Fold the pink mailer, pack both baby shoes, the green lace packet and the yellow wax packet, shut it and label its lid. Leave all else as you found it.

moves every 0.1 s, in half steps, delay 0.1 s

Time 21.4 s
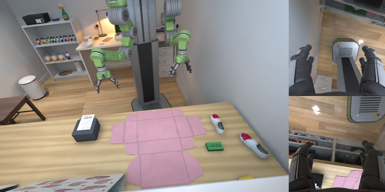C540 R425645453500600500596500528126t518426647i518574647m482574647r482426647e457608518 L560638476500600500404500473126t518574647i518426647m482426647r482574647e552596549

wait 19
R501494501 L501494501
R501480501e500480500 L501480501e500480500
R499462501e500464500 L500462503e500464500
R500450503e500452500 L499450501e500454500
R500448503e500450500 L499448501e500452500
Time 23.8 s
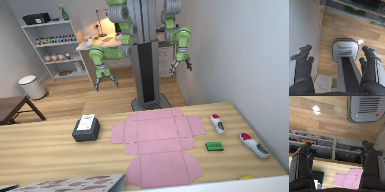C540 R425638453500600500596500528126t518426647i518574647m482574647r482426647e457602518 L560631476500600500404500473126t518574647i518426647m482426647r482574647e552589549

R501452501e500454500 L501454501e500452500
R501468501e500464500 L501468501e500462503
R501486501
hold
hold
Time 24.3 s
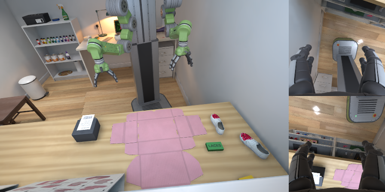C540 R425631453500600500596500528126t518426647i518574647m482574647r482426647e457594518 L560624476500600500404500473126t518574647i518426647m482426647r482574647e552582549

hold
R499498496498494504500 L503500497497502497500t500499500i500501500m500501500r500499500
R492504470492466518500t500506500i500494500m500494500r500506500 L524510470484508488500t500494500i500506500m500506500r500494500
R486510437485436535500t500512500i500489500m500489500r500511500e499522496 L547520436469514477500t500488500i500512500m500512500r500488500e500522497
R491506406478420544500t500511500i500489500m500489500r500511500 L562516396449518468500t500489500i500512500m500512500r500488500
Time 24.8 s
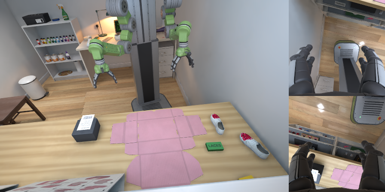C540 R423632447489599494587512548119t518432647i518568647m482568647r482433647e457597517 L565626469508599490403505477119t518567647i518433647m482433647r482567647e552585549

R503496387471418545500t500509499i500489499m500489499r500511499 L561502367435520464500t500491500i500511500m500511500r500489500
R523480370462420545500t500506500i500489500m500489500r500511500 L552476354425518465500t500494500i500511500m500511500r500489500
R541468363457422544500t500505500i500489500m500489500r500511500 L545450355420514467500t500495500i500511500m500511500r500489500
R564454365453426540500t500505500i500488500m500488500r500512500 L559422377421508463500t500495500i500511500m500511500r500489500
R579440375449432535500t500507500i500489498m500489498r500511498 L580404409427498455500t500493500i500511497m500511497r500489497
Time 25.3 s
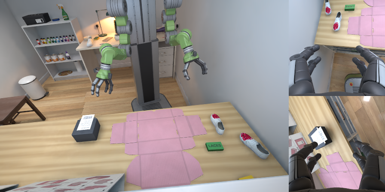C540 R429627413471582450526557578090t518444647i518550647m482550647r482450647e457604516 L580618433530570435405524481090t518556647i518450647m482450647r482550647e552597547

R585422388447440537500t500508500i500489493m500489493r500511493 L595386441438492446500t500492500i500511493m500511493r500489493
R583408401444448542500t500509500i500488487m500488487r500512487 L600374464444488437500t500491500i500512487m500512487r500488487
R570390419443458556500t500509497i500489486m500489486r500512486 L589360482449488431500t500491497i500511487m500511487r500489487
R556372436442468571500t500509493i500496493m500496493r500504493 L570350494449490425500t500491493i500504493m500504493r500496493
R559364455444474575500t500509491i500497496m500497496r500503496 L541340504453496418500t500491490i500503496m500503496r500497496
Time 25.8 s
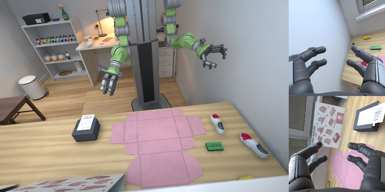C540 R448602388474537411465582544058t518458644i518532632m482532632r482468632e457606516 L604584423558508419429555455058t518541644i518468633m482468633r482532633e552602546

R574360471442474573500t500510487 L512338508460500410500t500490487
R588364488444474572500t500509495i500496498m500496498r500504498 L481354509474500402500t500491495i500504498m500504498r500496498
R592374501448476568500t500509501i500486494m500486494r500514494 L460380506485500403500t500491501i500514494m500514494r500486494
R569408508460484552500t500497503i500500499m500500499r500500499 L459424502495500426500t500503503i500500499m500500499r500500499
R538444509474492534500t500499495i500503501m500503501r500496501 L469464498503500452500t500501495r500504501
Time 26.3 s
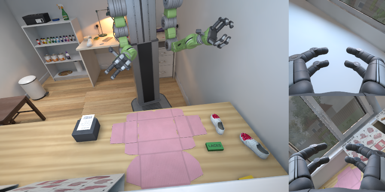C540 R468569384487483402418557501038t518470637i518524628m482524628r482476628e458608515 L599551424540452422482580442037t518529637i518476628m482476628r482524628e553609542

R519462510482496525500t500498495 L476482497505498469500t500502495
R515466511485498522500 L478484496504500472500
R515468511486498520500t500501498 L478486496506500473500t500500499i500499501m500499501
R516468509486498520500i500501500m500501500 L479490497506500473500t500500499
R516468509486500520500 L479490497506500473500
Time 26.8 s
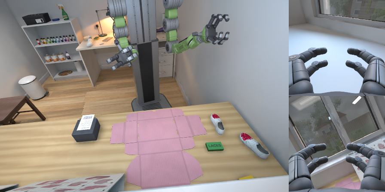C540 R473560386494468405408539493045t518469631i518530631m482530631r482469631e458609515 L593548423528448419504585447046t518531631i518469631m482469631r482531631e554612540

R514474506489500518500 L482486498503500479500
R507486505494500511500 L492492500501500489500
hold
hold
L498498504
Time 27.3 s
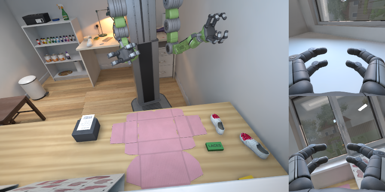C540 R475557387497463407405530491046t518469630i518531631m482531631r482469631e458609514 L591546422523447418512585448046t518531631i518469631m482469631r482531631e554613539

hold
hold
hold
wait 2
R498496504
L498498504
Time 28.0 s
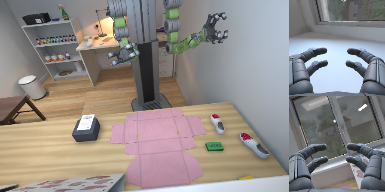C540 R475557387497463407405530491046t518469630i518531631m482531631r482469631e458609514 L591546422523447418512585448046t518531631i518469631m482469631r482531631e554613539

hold
hold
hold
R515468514484506536500 L475528485520498466500
R530442524469510571500 L454558469541498431500
R542448526467512580500 L454588466552500426500
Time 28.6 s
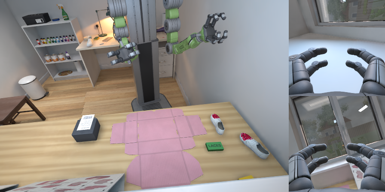C540 R477553389501456410401514492046t518469630i518531631m482531631r482469631e458610514 L587550420516451414525586456046t518531631i518469631m482469631r482531631e554614540

R546470521475510577500 L466602468556502439500
R545486514481510571500 L479608476555502451500
R541502509487508566500 L488604489552504462500
R538514506490508560500 L493600498550504472500
R539526505491506562500 L494604503551504473500
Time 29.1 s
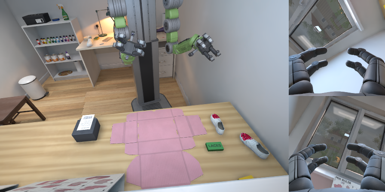C540 R489548392525449418413451503046t518469630i518531631m482531631r482469631e458613512 L580577414499492400564576493046t518531631i518469631m482469631r482531631e554614541

R543548499495508575500 L498626515562504471500
R546574494499508589500 L501644531574502469500
R540602491506506597500 L508650554578500470500
R532620493513502598500 L505642574581502476500
R520640501522498596500 L482626591580510490500
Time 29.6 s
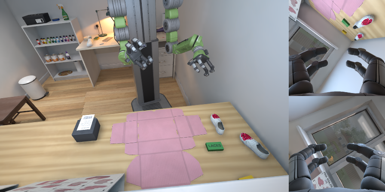C540 R500567391550476416468405508046t518469630i518531631m482531631r482469631e458613513 L581613422502549413581550530046t518531631i518469631m482469631r482531631e553613542

R511650512526494595500 L455610605578518503500
R495654521530492594500 L438590617576526510500
R479652530535490593500 L435570625574530511500
R462644545539488589500 L449548626569534505500
R457632557541484579500 L467530616559532500500e502498490
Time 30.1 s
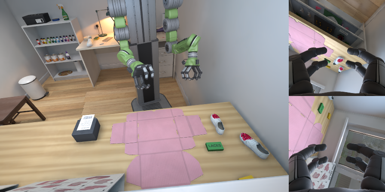C540 R500607396548540422549414486046t518469630i518531631m482531631r482469631e458613514 L569639451489592461587528540046t518531631i518469631m482469631r482531631e553613542

R470600565536480559500 L485516586544526498500e503500489
R489570569535476539500 L496506555529520496500e505494490
R500554569533474527500e503504492 L499504541523518496500e499474501
R501554582535466527500e502508490 L498502534517514498500e497464508
R494556610544452534500 L499500523510508499500
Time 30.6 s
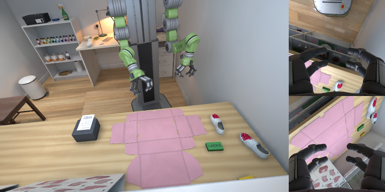C540 R494631413535578448583449479046t518469630i518531631m482531631r482469631e458614514 L567643470488599494595513529046t518531631i518469631m482469631r482531631e553609543

R486550628549442539500
R472538625546436539500
R468524599535442533500
R473512562523456522500 L500498500
R479506540516470515500
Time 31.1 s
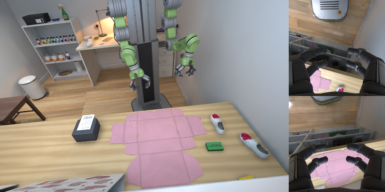C540 R487641442520598492597481511046t518469630i518531631m482531631r482469631e458613514 L567642472488599497595512527046t518531631i518469631m482469631r482531631e553608543

R483502532512474513500
R483500529509478510500
R489498518505488506500
R497498505
hold
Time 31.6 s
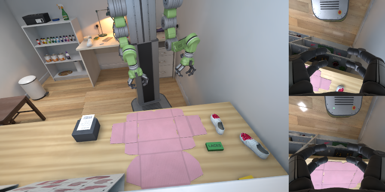C540 R483642449512599503596488527046t518469630i518531631m482531631r482469631e458608516 L567642472488599496595512527046t518531631i518469631m482469631r482531631e553608543

hold
hold
hold
B504499498
B513497493
